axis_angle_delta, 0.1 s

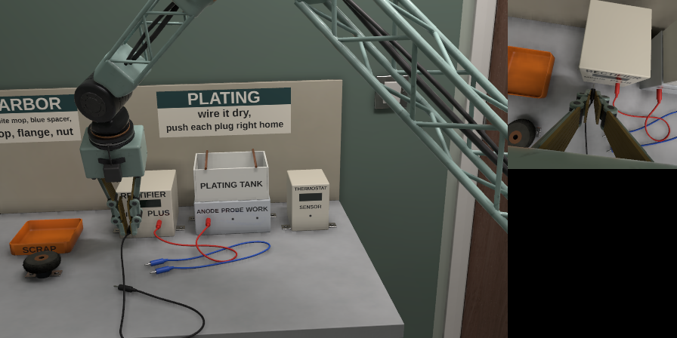R 912 291 61, 29 -17 -94, -50 -87 0, 10. Base. Camera -244 693 584, 80 -51 -32, -55 -84 -2

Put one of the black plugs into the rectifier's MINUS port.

position: 0.2 -0.1 -0.1; gripper: 0.0
base: 0.0 0.0 0.0
